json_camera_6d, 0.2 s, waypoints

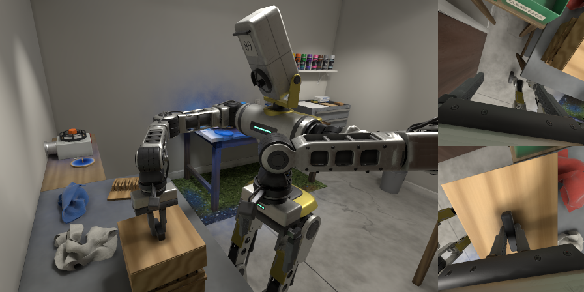R -169 229 682, 1 94 33, -88 17 -45, 18. L 93 207 511, -4 94 35, -62 -30 72, 110. Base. Camera 650, 4 -94 -35
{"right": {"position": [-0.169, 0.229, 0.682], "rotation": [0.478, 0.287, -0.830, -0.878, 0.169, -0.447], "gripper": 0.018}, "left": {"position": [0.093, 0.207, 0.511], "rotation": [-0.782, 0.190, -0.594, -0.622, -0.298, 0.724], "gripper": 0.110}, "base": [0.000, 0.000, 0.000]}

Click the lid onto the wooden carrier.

{"right": {"position": [-0.168, 0.232, 0.683], "rotation": [0.478, 0.287, -0.830, -0.878, 0.169, -0.447], "gripper": 0.000}, "left": {"position": [0.093, 0.207, 0.511], "rotation": [-0.782, 0.190, -0.593, -0.622, -0.298, 0.724], "gripper": 0.110}, "base": [0.000, 0.000, 0.000]}
